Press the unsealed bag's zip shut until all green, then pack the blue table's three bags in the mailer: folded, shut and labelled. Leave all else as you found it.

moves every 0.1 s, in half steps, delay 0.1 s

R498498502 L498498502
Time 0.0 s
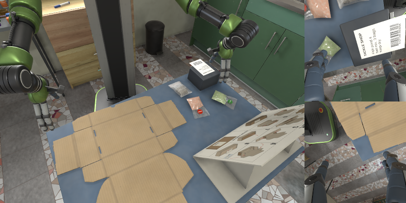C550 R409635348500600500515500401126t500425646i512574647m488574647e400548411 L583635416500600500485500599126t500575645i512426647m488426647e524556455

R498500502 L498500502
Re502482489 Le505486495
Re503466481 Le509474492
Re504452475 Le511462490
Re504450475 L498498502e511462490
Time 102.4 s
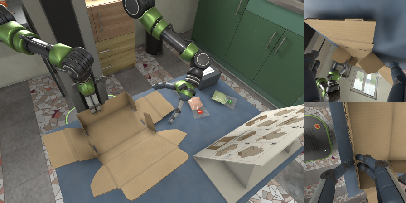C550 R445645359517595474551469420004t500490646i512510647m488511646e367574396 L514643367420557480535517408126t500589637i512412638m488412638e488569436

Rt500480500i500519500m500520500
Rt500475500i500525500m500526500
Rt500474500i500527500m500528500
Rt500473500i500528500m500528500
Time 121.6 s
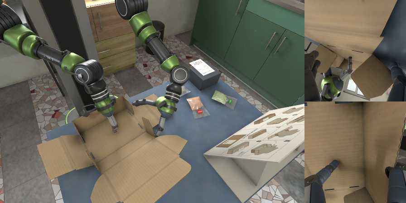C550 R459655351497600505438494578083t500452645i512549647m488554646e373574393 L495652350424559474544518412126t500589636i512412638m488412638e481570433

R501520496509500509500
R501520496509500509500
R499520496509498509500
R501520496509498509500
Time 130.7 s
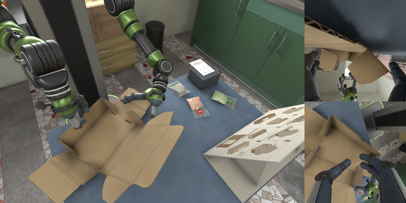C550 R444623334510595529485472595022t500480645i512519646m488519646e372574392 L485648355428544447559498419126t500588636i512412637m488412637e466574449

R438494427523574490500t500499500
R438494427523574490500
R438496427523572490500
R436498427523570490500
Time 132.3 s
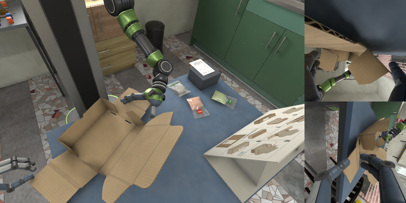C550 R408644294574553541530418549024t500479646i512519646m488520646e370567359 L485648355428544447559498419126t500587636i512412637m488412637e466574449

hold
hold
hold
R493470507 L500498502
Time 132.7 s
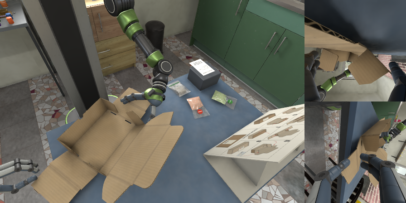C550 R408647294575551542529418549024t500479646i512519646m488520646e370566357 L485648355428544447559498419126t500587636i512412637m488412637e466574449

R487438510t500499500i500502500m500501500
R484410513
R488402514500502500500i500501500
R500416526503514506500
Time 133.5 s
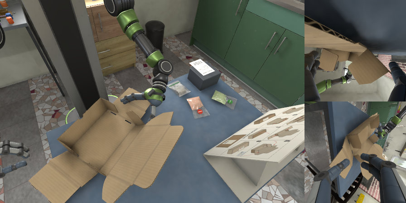C550 R408628300576556532542419542026t500478646i512521646m488521646e370572376 L485648355428544447559498419126t500587636i512412637m488412637e466574449

R545500590514574534500 L498498502t500502500i500500501m500500501
R545502590514574534500 L494502501506496499500t500498501i500503502m500503502
R547502588513576532500 L490504502514492498500t500485507i500513506m500513506
R546502586513574532500 L486506500518490499500t500471511i500524510m500524510
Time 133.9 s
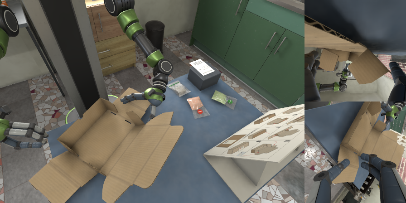C550 R416628315571570505569429512026t500478646i512521646m488521646e368574398 L485648355428544447559499419126t500588637i512412638m488412638e466574449

R544502584513574532500 L484508501520488499500t500477508i500519507m500519507
R544504584514572534500 L484508501520488499500t500508499i500496500m500496500
R543510580514568534500 L484506501520488497500t500525490i500481492m500482492
R541526568513552530500 L484506501520490497500t500523490m500482492
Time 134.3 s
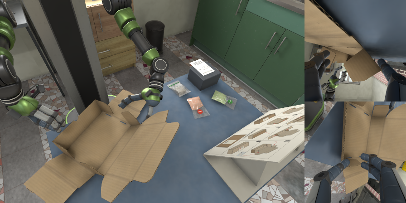C550 R423629329553583484579444475026t500478646i512521646m488521646e362573406 L483650355431550447564507424120t500567646i512430646m488430646e463574453

R537544553512534526500 L486504500518490497500t500511494
R529556530511516520500 Lt500503498
R522562511511506516500 L496502501506496499500
R516562499510502513500
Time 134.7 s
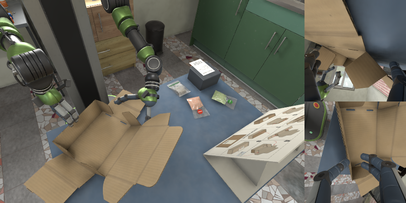C550 R429635338534592479578460452026t500478646i512521646m488521646e362573401 L481651355435557449568514428126t500589637i512413638m488413638e460574456

R513558496510500513500
R510538496
L498498502
hold
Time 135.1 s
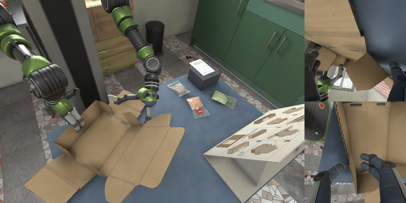C550 R432645338526595483581469450026t500478646i512521646m488521646e368574395 L481651354436557449569515429126t500589637i512412638m488412638e460574456

hold
hold
R498500500
hold
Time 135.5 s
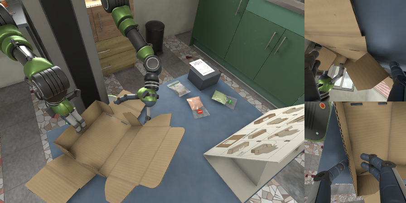C550 R432646338526595484581469450026t500478646i512521646m488521646e368574395 L481651355436557449569515429126t500589637i512412638m488412638e460574456

hold
hold
L498498502
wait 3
R496500503500498500500t500504500i500496500m500496500 L501500508500502500500
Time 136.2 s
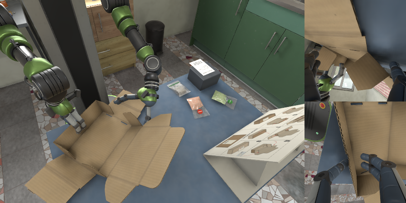C550 R432646338526595484581469450026t500478646i512521646m488521646e368574395 L481651355436557449569515429126t500589637i512412638m488412638e460574456

R494500501500496500500t500505500i500495500m500495500 L502500514502504500500
R490500502500494500500t500505500 L501502520504506499500
R490498500500494500500t500505500i500495500m500495500 L502502522504508499500
R488498502500492500500t500505500i500495500m500495500 L502502524504508501500
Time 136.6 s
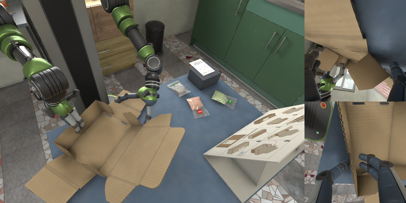C550 R431646338526595485582469451017t500483646i512517646m488516646e368574395 L481651357434558452567516428126t500589637i512412638m488412638e460574456

R490498502t500505500i500495500m500495500 L502502522502508502500
R492500501500494500500t500505500i500495500m500495500 L503500518502506502500
Rt500505500i500495500m500495500 L502500514502504500500
Rt500505500i500495500m500495500
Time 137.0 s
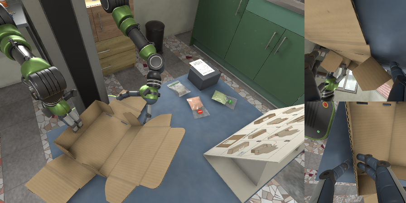C550 R430646338527595486584469454005t500489646i512511647m488511647e367574396 L482652360432558455564517425126t500589637i512412638m488412638e460574456

Rt500505500i500495500m500495500
R501500504498502500500t500501500i500499500m500499500 L500500502500502500500
R503498508500504500500t500506497i500496498m500496498 L504500501
R506498513500508500500t500511494i500493496m500492496 L510500498500504500500
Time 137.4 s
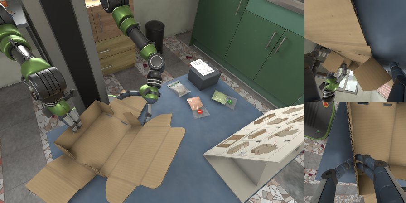C550 R430646338527595485584469455001t500491646i512508647m488508647e367574396 L482652361432559456563517425126t500589637i512412638m488412638e460574456

R507498515500510500500t500513493i500491495m500490495 L514498498500506500500
R509500519500512500500i500491496 L515498495500508500500
R509500519500514500500t500512494i500490496m500489495 L517498495500508500500
R514500522500516500500 L519500493500510500500
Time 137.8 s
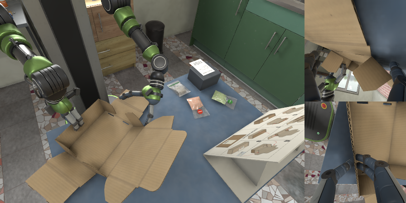C550 R431646340526595484581470450000t500493645i512507646m488508646e367574396 L484652360430558459561518422126t500589637i512412638m488412638e462574454

R514498524500518498500 L521498493500510498500
R517498528500518498500 L523498492500510500500
R517498528500520500500 L523498492500512500500
R519500529500520500500 L523500492500512500500
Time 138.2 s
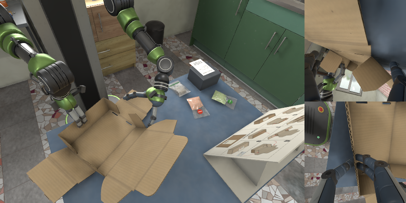C550 R434646344524595481575469442000t500493645i512507646m488508646e366574397 L488652359428559463556517419126t500589637i512412638m488412638e466574450

R521500529500520500500 L525500490500512500500
R523500531500522500500 L524500488500512498500
R524498533500524500500 L526498488500514500500
R524498535502524500500 L524498488500514500500
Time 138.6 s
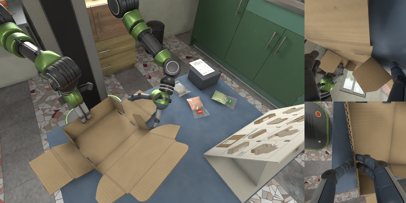C550 R437646349521595478568469433000t500493645i512507646m488508646e366574397 L492652357426559468550517415126t500589637i512412638m488412638e471573444

R524498535502524498500 L526498488500514500500
R526500532502524498500 L522498488500514500500
R526500532500524500500 L522498488500514498500
R525500530500524500500 L520498489500514498500
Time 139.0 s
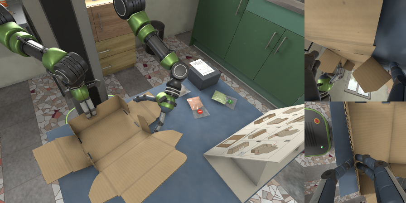C550 R442646354519595475557469424000t500492645i512507646m488508646e367574396 L496652355423558474543517411126t500589637i512412638m488412638e478571438

R525498530500524500500 L520498489500514498500
R523498527500520498500 L516498489500512500500
R518498521500514500500 L511498490500510500500
L503500491502506500500
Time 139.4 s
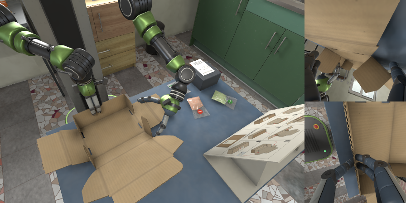C550 R446646359515595473547469417000t500492645i512507646m488508646e368574395 L500652353421559480536517408126t500589637i512412638m488412638e485569432

R503500506502500500500 L492502491
R498500502502492498500 L482504489502500498500
R498500500500488498500 L474504488
R498498500500490500500 L476498490500502498500
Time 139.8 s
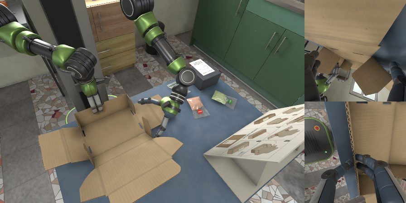C550 R447646360515595474547469417000t500492645i512507646m488508646e369574395 L499653351421559482534518408126t500589637i512412638m488412638e487567429

L483492495496506501500
L492490499
R498500502 L496494501496504501500
hold
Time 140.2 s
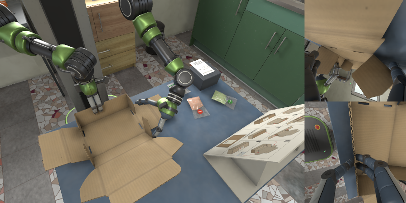C550 R447646360516595474550470419000t500492645i512507646m488507646e369574395 L496652350421559483532516407126t500589637i512412638m488412638e485568429

hold
hold
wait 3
L498496502
hold
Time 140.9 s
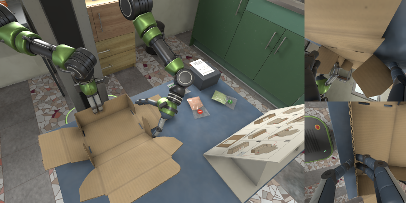C550 R447646360516595474550470419000t500492645i512507646m488507646e369574395 L496652350421559483532516407126t500589637i512412638m488412638e485568429

hold
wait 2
Rt500506498i500495498m500495498 L495500497
Rt500501500i500499500m500499500 L493502495502500502500
Rt500499500i500501500m500502500 L492502491
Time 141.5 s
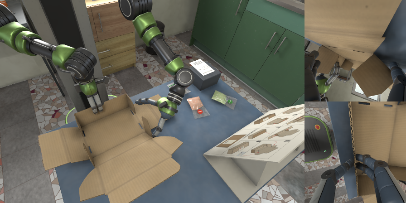C550 R447646360516595474550470419000t500492645i512508646m488507646e369574395 L496652351421559483532516407126t500589637i512412638m488412638e485568429

Rt500498500i500503500m500503500 L492500491502502502500
Rt500497499i500504499m500504499 L495500493502502500500
R498494502498500498500t500492500i500508500m500508500
R493474507493500495500t500484500i500515500m500515500
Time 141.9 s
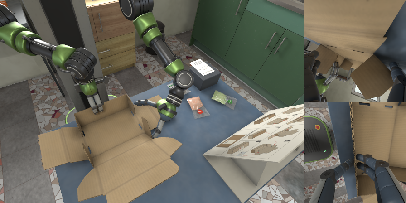C550 R447646360516595474550470419004t500490645i512510646m488510646e369574395 L495652349420558484531518407126t500589637i512412638m488412638e486567427

R488452512489500492500t500477500i500522500m500522500 L498498502
R486438512485492492500t500474500i500526500m500526500
R489438506481480495500t500473500i500528500m500528500
R504450489474452502500t500473500i500528500m500528500
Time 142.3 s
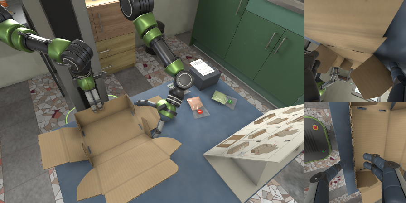C550 R446640361519593469550464421047t500467646i512531647m488531647e364574397 L495652349420559485531518407126t500589637i512412638m488412638e486567427

R518462471469424511500
R526474459466402518500
R527478457467392524500
R525482466470390529500
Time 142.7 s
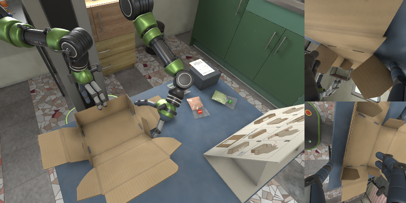C550 R448633357529589464575456451099t500441646i512558647m488557647e363574397 L495652349420559485531518407126t500589637i512412638m488412638e486567427

R520486474473390535500
R516490485478390540500
R515494493481392544500
R512498498483392547500
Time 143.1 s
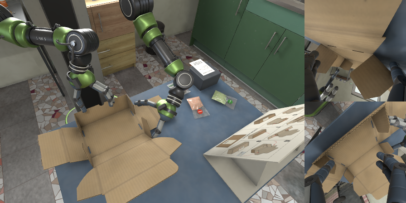C550 R452630352534589471594468514101t500440646i512559647m488558647e366574395 L495652349420559485531518407126t500589637i512412638m488412638e486567427

R511498502483392547500
R509500505487390543500
R508498509492388538500
R506500513498386535500
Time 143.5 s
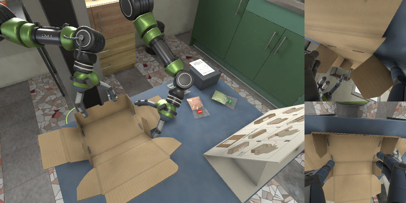C550 R454630352525595481571495570101t500440646i512559647m488558647e369574395 L495652349420559485531518407126t500589637i512412638m488412638e486567427

R507498515503386530500
R507500517507386529500
R507500517508386527500
R507504517508390527500
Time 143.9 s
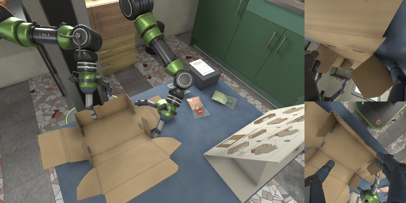C550 R456630355514599495513503599101t500440646i512559647m488558647e366574395 L495652349420559485531518407126t500589637i512412638m488412638e486567427

R507510515506400523500
R506530509505428517500
R503552506502456510500
R500570502
